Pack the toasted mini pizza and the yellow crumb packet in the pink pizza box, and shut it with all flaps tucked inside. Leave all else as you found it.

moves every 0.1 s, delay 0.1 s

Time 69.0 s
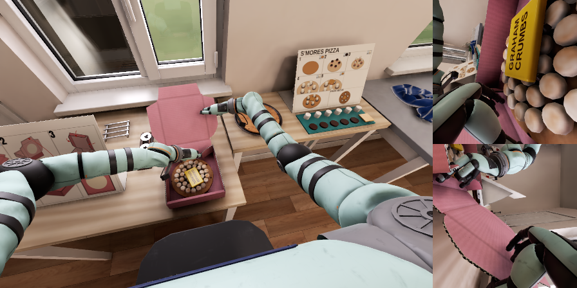C553 R488628382445570546417460462024t515514590i514565592m505536563e553599305 L471654342490586550402501480055t514509603i512418605m505463562e399581281 E488552

R503463486502487488500 Li504508502
R504466478503489487500 Lt504497501
R505470470504491487500
R507476464504493488500 Lt503497500
R508481461504495489500 Li504507501
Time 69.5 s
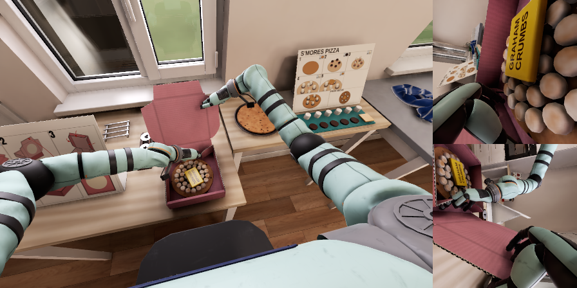C553 R490610372454579541420483442024t515514590i514565592m505536563e562593308 L471654342490586550402501480055t514509603i513419606m505463562e399581280 E488552

R507486460504496490500
R506490462505497491500t500501500 Lt504497501i504506501
R505495465507499493500
R505499467508500496500t501501500 Lt503497501
R505502468508500497500t501501499
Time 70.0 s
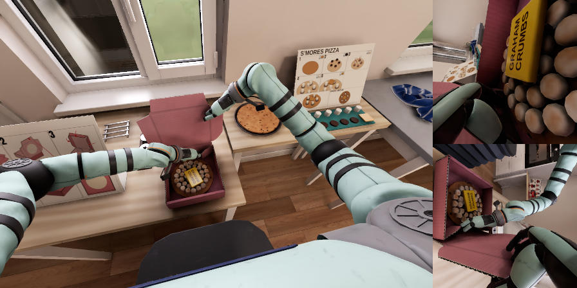C553 R494604354465581547422502438024t515514590i514565592m505536562e575595304 L471654342490586550402501480055t514509602i513419606m505463562e398581280 E488552

R503502475506500497500
R499500494500500496500 Li504507502
R495497514493500494500
R492497531488500494500
R490498540485500494500
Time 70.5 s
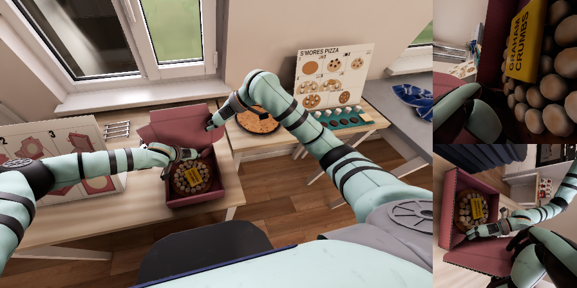C553 R496604345470579553422512438024t515514590i514565592m505536562e578594304 L470654342490586550402501479054t514508603i513418606m505463562e398581281 E488552

R489500542484499495500t501501500 Lt503498500
R490503540486500496500 Li504506501
R492503533489500496500
R494501524492500497500t501501499 Li504505501
R497500512
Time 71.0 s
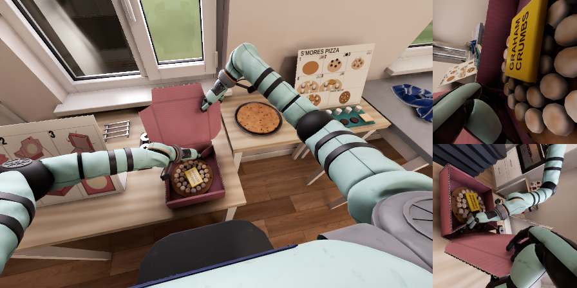C553 R492606367478594526425501434024t516514590i514565592m505536563e560578317 L471654342490586550402501479054t514508603i513418606m505463562e399581280 E488552

hold
Rm499500500
R501498499500500500500
hold
hold
